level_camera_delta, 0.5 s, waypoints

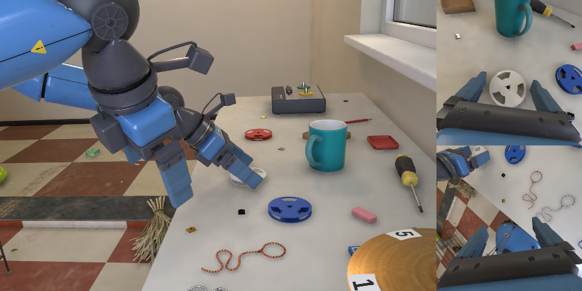R -92 198 464, 7 90 42, 62 29 -73, 94. L 44 336 764, 71 70 8, 11 0 -99, 94. Base. Camera 355, -2 34 94, 100 7 0

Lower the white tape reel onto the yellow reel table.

R500500500 L500500500500500499477
